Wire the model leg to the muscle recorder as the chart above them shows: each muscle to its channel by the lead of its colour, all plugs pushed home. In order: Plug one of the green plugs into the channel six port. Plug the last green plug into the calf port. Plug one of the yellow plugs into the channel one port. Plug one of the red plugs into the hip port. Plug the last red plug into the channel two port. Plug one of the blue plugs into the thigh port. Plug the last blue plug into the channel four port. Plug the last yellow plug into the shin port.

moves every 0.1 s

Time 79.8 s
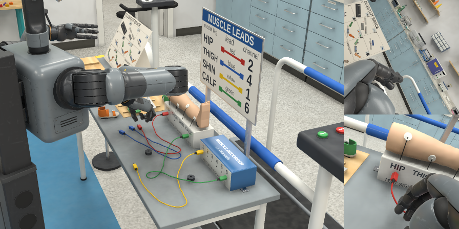C527 R467721672494595530597498525028t517524623i526570625m506569624r487541566e501644590 L415639706598503481483478404096t517513622i529394623m506393625r482393621e332699640

R499505500493488493500
R499504500495491495500
R500502500497495497500
R500501500
hold
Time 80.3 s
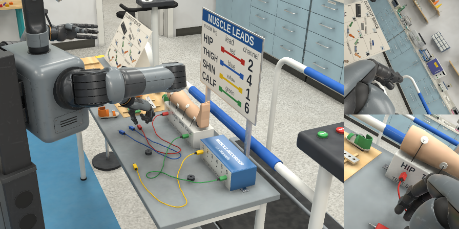C527 R467723672499598521592493539028t517524623i526570625m506569624r487541566e499642592 L415639706598503481482478404096t517513622i529394623m506393625r482393621e332699640

hold
R499506502t500503500i500496500m500498500
R497512504t500505499i500497499
R496513505t501517496i499491498m500492498r500500498
R497511505t500501500i500499500m500499500r500499500
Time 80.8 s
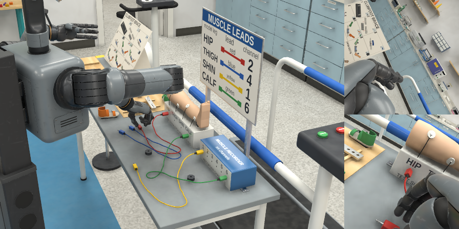C527 R466728674498598521592493539013t517534622i525563624m506564623r487541566e497645593 L415639706598503481483478404096t517513622i529394623m506393625r482393621e332699640

R498509503t501511497i499493499m500494498r500500499
R499508501t499493502i500502501m500501501r500500501
R500505500t500506499i500497499m500496499r500500499
R500503500t499492503i500504501m500503502r500500501
Rt500494501m500502501
